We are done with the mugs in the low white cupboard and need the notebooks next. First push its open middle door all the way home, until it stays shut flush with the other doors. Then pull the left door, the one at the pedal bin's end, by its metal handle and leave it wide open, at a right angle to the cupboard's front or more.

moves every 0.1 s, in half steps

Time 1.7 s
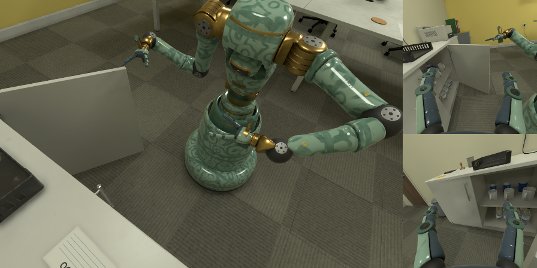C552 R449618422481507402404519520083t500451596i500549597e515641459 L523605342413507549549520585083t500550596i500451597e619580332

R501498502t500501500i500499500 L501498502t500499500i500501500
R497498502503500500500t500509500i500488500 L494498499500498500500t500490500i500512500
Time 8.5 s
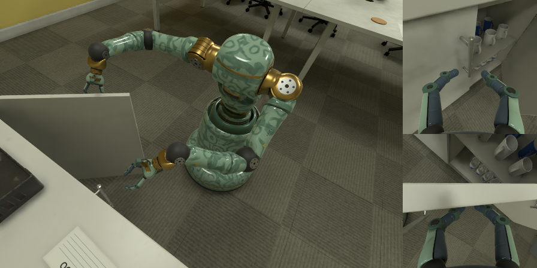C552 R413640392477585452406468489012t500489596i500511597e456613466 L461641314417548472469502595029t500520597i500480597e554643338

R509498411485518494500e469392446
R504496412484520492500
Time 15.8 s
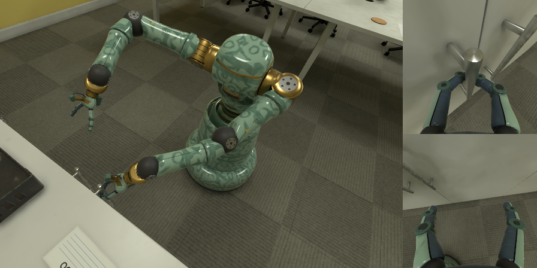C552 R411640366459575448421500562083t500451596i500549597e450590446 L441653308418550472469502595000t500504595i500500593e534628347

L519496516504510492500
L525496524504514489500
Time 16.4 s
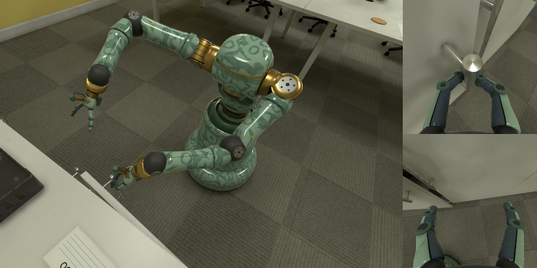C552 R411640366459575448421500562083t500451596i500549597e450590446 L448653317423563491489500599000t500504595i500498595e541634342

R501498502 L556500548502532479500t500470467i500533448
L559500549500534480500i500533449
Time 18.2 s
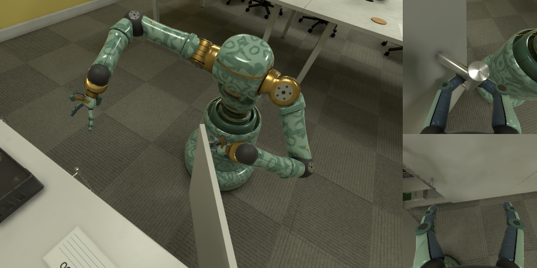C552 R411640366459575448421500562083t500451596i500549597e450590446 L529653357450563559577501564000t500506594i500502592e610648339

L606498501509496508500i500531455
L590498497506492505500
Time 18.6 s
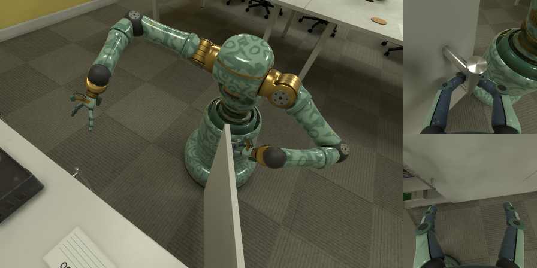C552 R411640366459575448421500562083t500451596i500549597e450590446 L549653357444557560573501568000t500505594i500502592e634631347

L554498495500492500500t500473478i500528468e548422524
R501498502 L544500495499492498500t500477485i500524479
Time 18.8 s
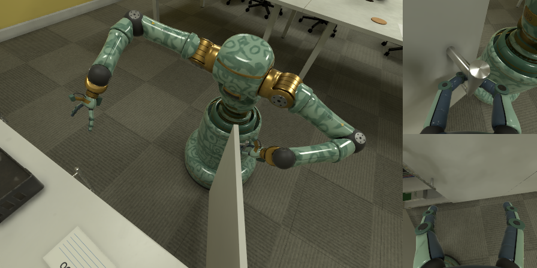C552 R411640366459575448421500562083t500451596i500549597e450590446 L554653356442557558571501571000t500506594i500502592e640621350

L544500495499492496500t500475481i500527473
L536498495499492496500t500471475i500530464
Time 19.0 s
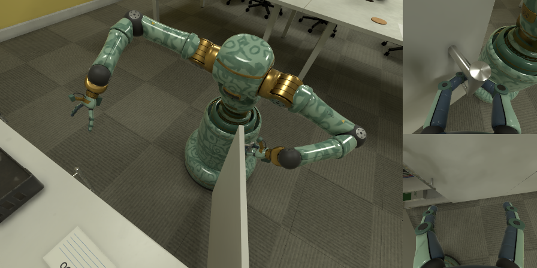C552 R411640366459575448421500562083t500451596i500549597e450590446 L559653355441558556569500573000t500506595i500501593e642624356

L519498498t500470470i500531457
Lt500469467i500531453
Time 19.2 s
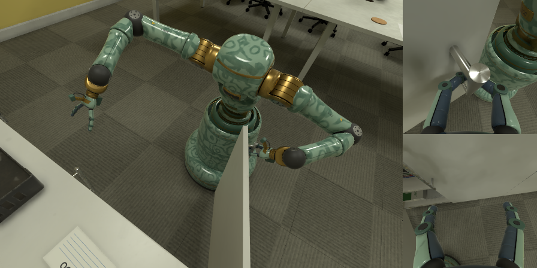C552 R411640366459575448421500562083t500451596i500549597e450590446 L561653355440559554567500574000t500505595i500502593e643626359

hold
Lt500472473i500529462
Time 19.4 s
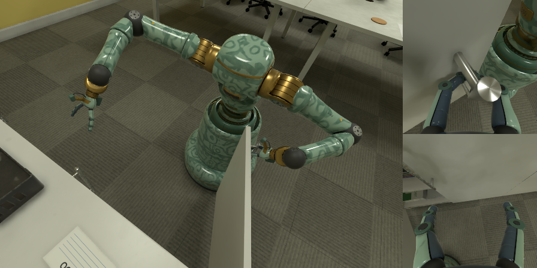C552 R411640366459575448421500562083t500451596i500549597e450590446 L561653355440559555567499574000t500505595i500502593e644626359

Lt500476481i500525473
Lt500482487i500519483
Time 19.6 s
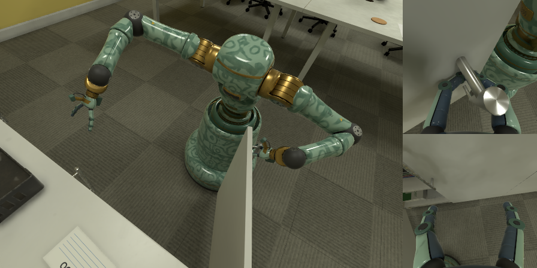C552 R411640366459575448421500562083t500451596i500549597e450590446 L561653355440559555567499574000t500505595i500502593e643626359

L509498498500498500500t500490493i500510492
L522498496499494498500t500498498i500499500
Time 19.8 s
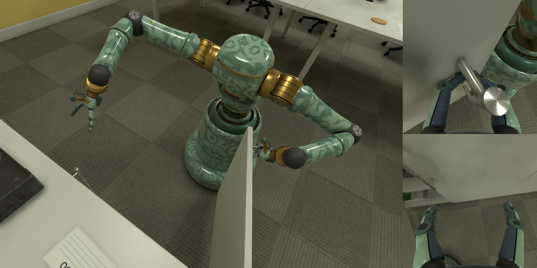C552 R411640366459575448421500562083t500451596i500549597e450590446 L561653355440559554567499575000t500505595i500500593e644627360

L538500491496490495500t500501500i500496502
L555500487494486492500t500501500
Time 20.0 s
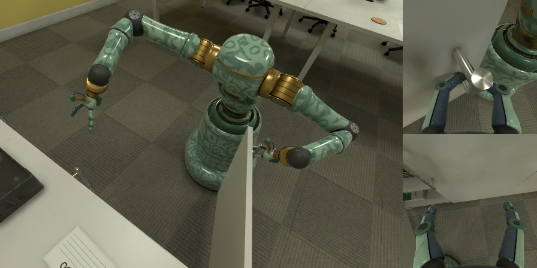C552 R411640366459575448421500562083t500451596i500549597e450590446 L565653354439560551564499577000t500507595i500499593e645629365

L570500480492480486500i500498501
L581500475490476480500t500487492i500519486
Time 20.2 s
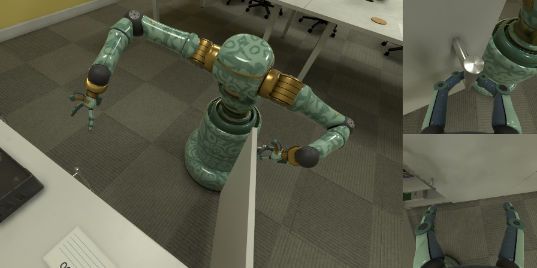C552 R411640366459575448421500562083t500451596i500549597e450590446 L572653351438565545558499581000t500507595i500496595e646631373

L584500469490472477500t500476481i500530468
L582500466492470479500t500481487i500525478
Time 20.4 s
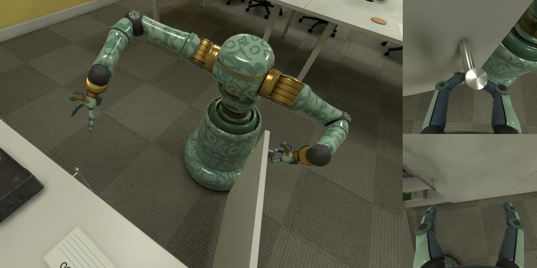C552 R411640366459575448421500562083t500451596i500549597e450590446 L581653348440571536549497587000t500504593i500500592e647632381

L578500464493470480500t500484490i500521484
L572498463496470481500t500481486i500525479
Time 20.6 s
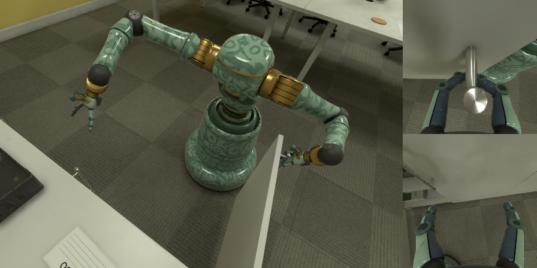C552 R411640366459575448421500562083t500451596i500549597e450590446 L590653344442576528539496592000t500504593i500500592e647632385

L566498465498472484500t500477482i500528473
L561500465499474486500t500475478i500530466
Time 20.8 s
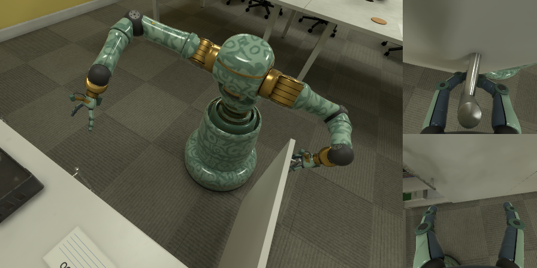C552 R411640366459575448421500562083t500451596i500549597e450590446 L597653340444580521528495596000t500504593i500500593e648631387

L556500465498474487500t500473474i500532460
L552500466499476488500t500471470i500532454
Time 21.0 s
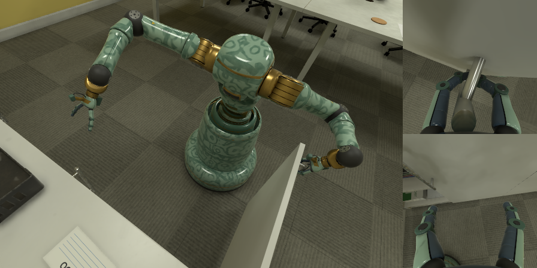C552 R411640366459575448421500562083t500451596i500549597e450590446 L604654336446583515519494598000t500504593i500500592e648630387

L548500467498478491500t500473472i500531458
L543498468498480491500t500477480i500528470
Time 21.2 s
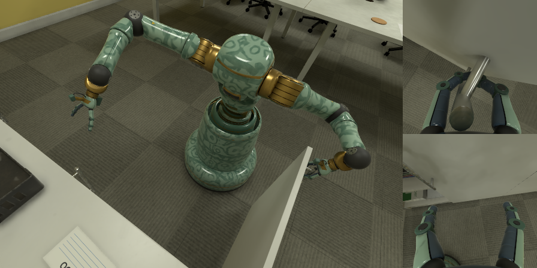C552 R411640366459575448421500562083t500451596i500549597e450590446 L609654332448585511510494599000t500504593i500500592e648630387

L538498471498482491500t500482486i500522480e504486489
L534498472500486493500t500489493i500515490
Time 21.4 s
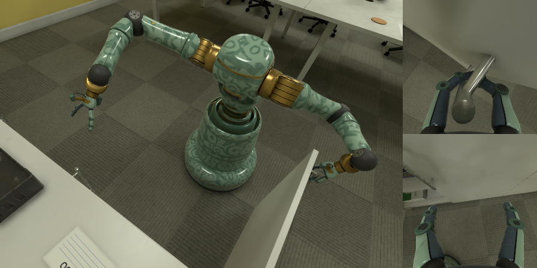C552 R411640366459575448421500562083t500451596i500549597e450590446 L613654329450587507503494600000t500504593i500500592e649629386

L529500476498488494500t500497498i500504498
L524500479499488496500t500503501i500496502
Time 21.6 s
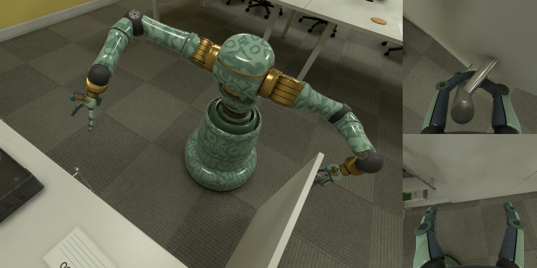C552 R411640366459575448421500562083t500451596i500549597e450590446 L616654326452588504498494600000t500505594i500499593e649628385

L521498484499490496500
L516498488498492497500
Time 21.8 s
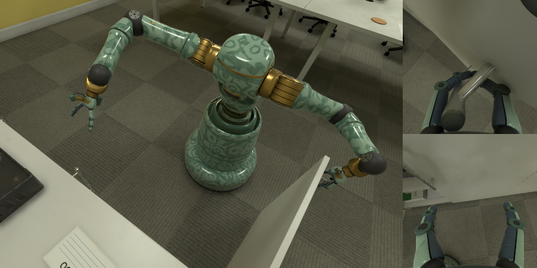C552 R411640366459575448421500562083t500451596i500549597e450590446 L619654324453588502494494600000t500507594i500497594e649627384

L510500493t500495497i500507496
L505500496t500481487i500524479
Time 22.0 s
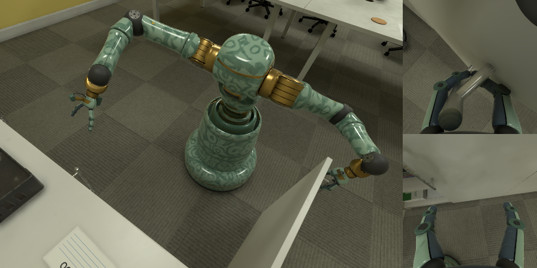C552 R411640366459575448421500562083t500451596i500549597e450590446 L620654323454589501492495600000t500507594i500497594e649627384

Lt500474477i500532463
Lt500474475i500531459
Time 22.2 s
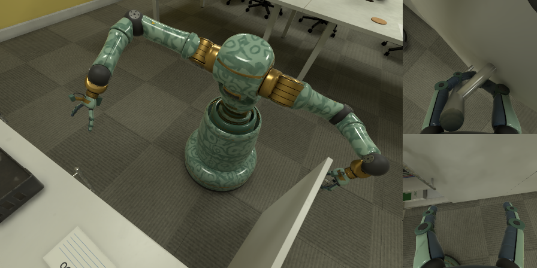C552 R411640366459575448421500562083t500451596i500549597e449590446 L620654322454589501492495600000t500504593i500499592e649627384

Lt500472471i500532455
Li500532456
L500498503t500472472
L498500501
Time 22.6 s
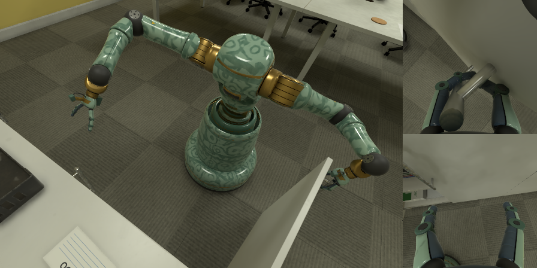C552 R411640366459575448421500562083t500451596i500549597e450590446 L620654323454589501492495600000t500504592i500499592e649627384

L497500500t500473472
Lt500477479i500529467
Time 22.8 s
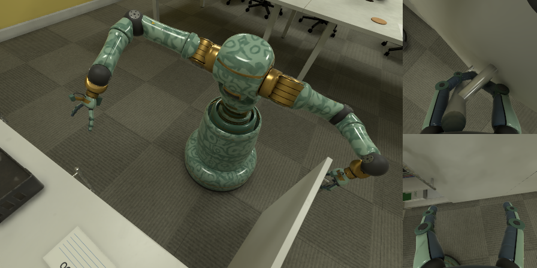C552 R411640366459575448421500562083t500451596i500549597e450590446 L620654322454589501492495600000t500504592i500499592e649627384

Lt500482486i500524478
Lt500488492i500517488
Lt500496497i500508496
Lt500504502i500496503
Lt500503501
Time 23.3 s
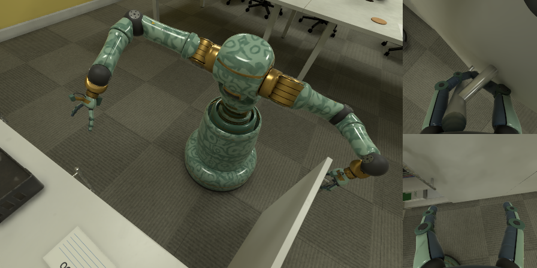C552 R411640366459575448421500562083t500451596i500549597e450590446 L619654322454589501492495600000t500507594i500498594e649627383

Lt500502501
hold
Lt500503501i500496501
Lt500507502i500490502
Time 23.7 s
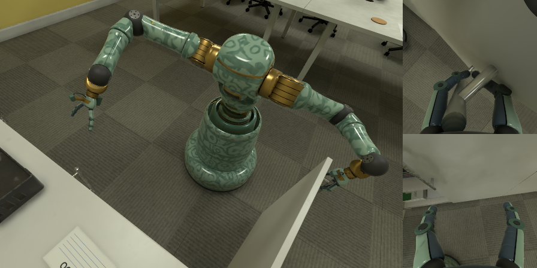C552 R411640366459575448421500562083t500451596i500549597e450590446 L619654322454589501492495600002t500508594i500495595e649627383

Lt500509502i500488502
Li500491501
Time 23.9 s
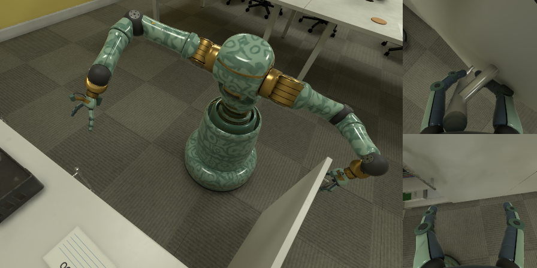C552 R411640366459575448421500562083t500451596i500549597e450590446 L619654322454589501492495600014t500513596i500489596e649627383

Lt500503501
Li500499500
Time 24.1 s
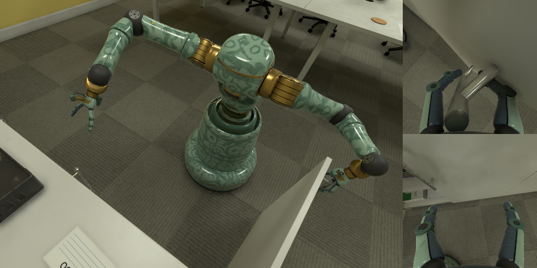C552 R411640366459575448421500562083t500451596i500549597e450590446 L619654322454589501492495600021t500516596i500485597e649627383

Lt500499500
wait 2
L501496502t500499500i500501500
L507486502
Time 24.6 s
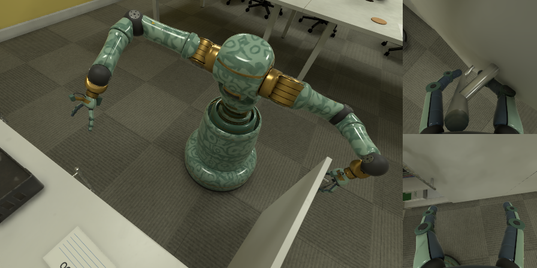C552 R411640366459575448421500562083t500451596i500549597e450590446 L620654322454589501492495600020t500516596i500485597e649627383

L511478502
L513474500
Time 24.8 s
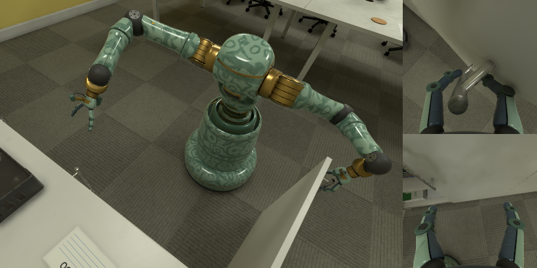C552 R411640366459575448421500562083t500451596i500549597e449590446 L621652322454589501492495600019t500515596i500485597e649627383

L516470501
L521460502
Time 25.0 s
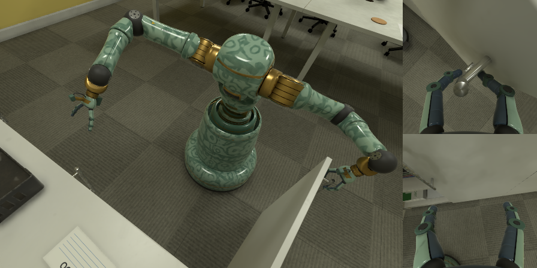C552 R411640366459575448421500562083t500451596i500549597e449590446 L622649322454589501492495600020t500515596i500484597e649626383

L526452501
L526450501i500505499e506476488
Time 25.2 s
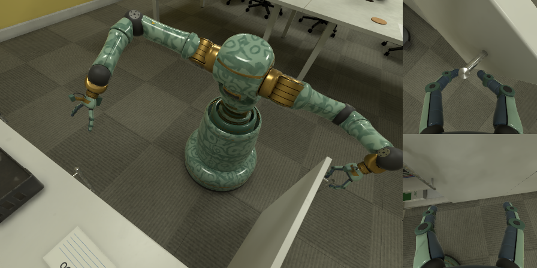C552 R411640366459575448421500562083t500451596i500549597e450590446 L625644322454589501492495600021t500515596i500483597e650625382

L518460501i500503499e506476495
L510480503i500501500
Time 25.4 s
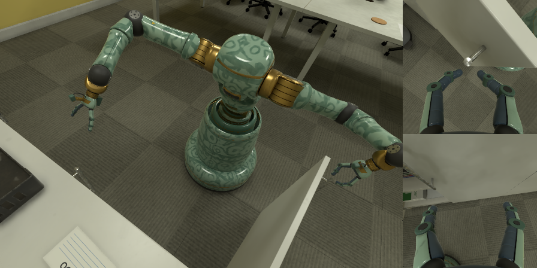C552 R411640366459575448421500562083t500451596i500549597e450590446 L627639322454589501492495600018t500515596i500486597e650622381

L504494502
hold
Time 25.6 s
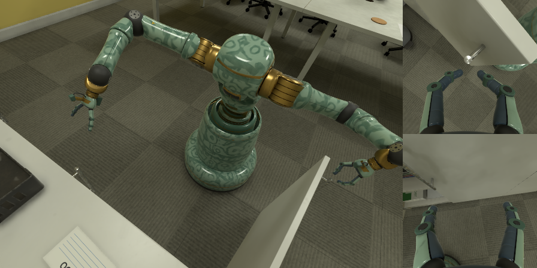C552 R411640366459575448421500562083t500451596i500549597e450590446 L627638322454589501492495600019t500515596i500486597e650622381

hold
L507484502t500509500i500490500
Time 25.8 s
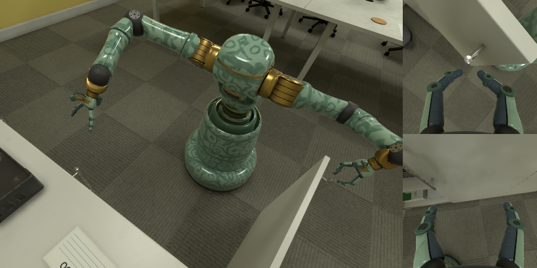C552 R411640366459575448421500562083t500451596i500549597e450590446 L628638322454589501492495600019t500515596i500486597e650622381

L514466505t500521500i500479500
L519450508t500530500i500468500
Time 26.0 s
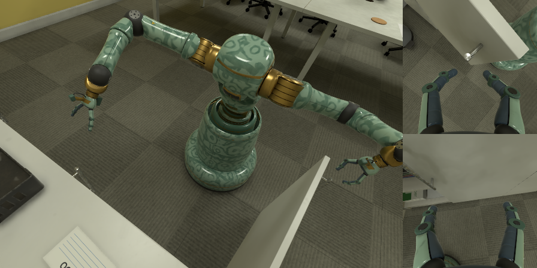C552 R411640366459575448421500562083t500451596i500549597e450590446 L629634323454589501492495600043t500528597i500474598e651621381

L521442512t500526500i500472500e504474489
L520448510t500516499i500482499e507464500
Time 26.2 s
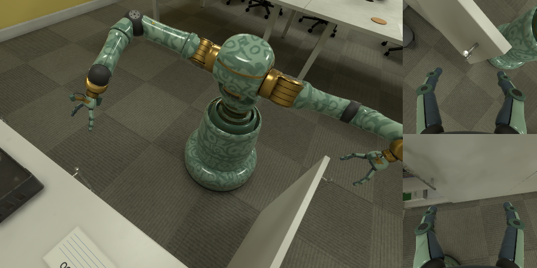C552 R411640366459575448421500562083t500451596i500549597e450590446 L632628324454589501492495600081t500546597i500454598e651619380

L513462508t500507499
L505480504
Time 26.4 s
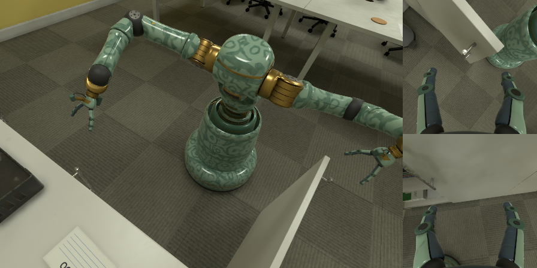C552 R411640366459575448421500562083t500451596i500549597e449590446 L633624325454589501492495600083t500549596i500451597e652616380

L503492500
hold
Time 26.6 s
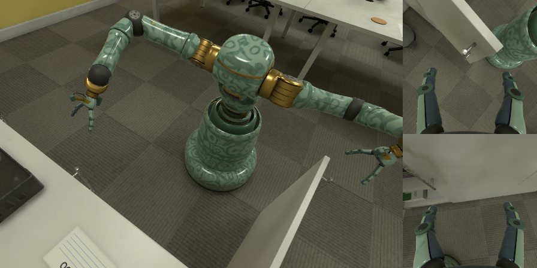C552 R411640366459575448421500562083t500451596i500549597e449590446 L633624324454589501492495600083t500550596i500451597e652615380

hold
hold
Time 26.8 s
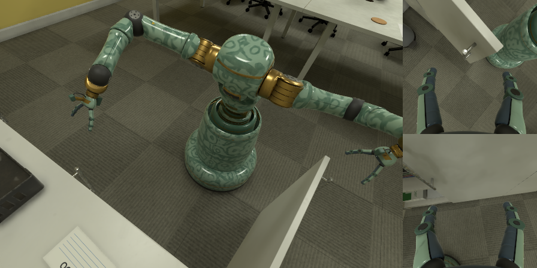C552 R411640366459575448421500562083t500451596i500549597e449590446 L633624324454589501492495600083t500550596i500451597e652615380

hold
hold
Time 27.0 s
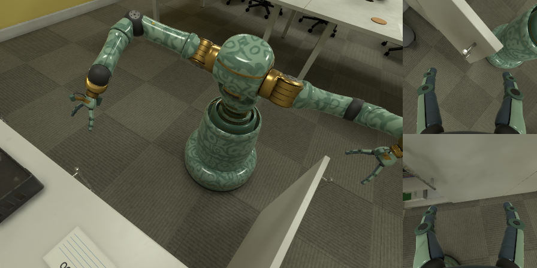C552 R411640366459575448421500562083t500451596i500549597e449590446 L633624324454589501492495600083t500550596i500451597e652615380

hold
hold
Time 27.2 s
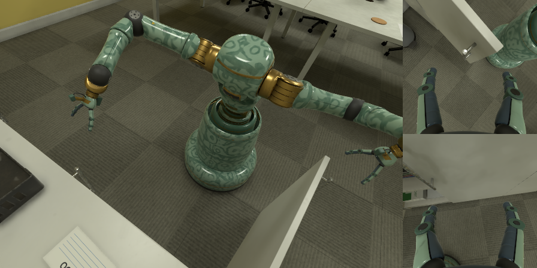C552 R411640366459575448421500562083t500451596i500549597e449590446 L633624324454589501492495600083t500550596i500451597e652615380

done
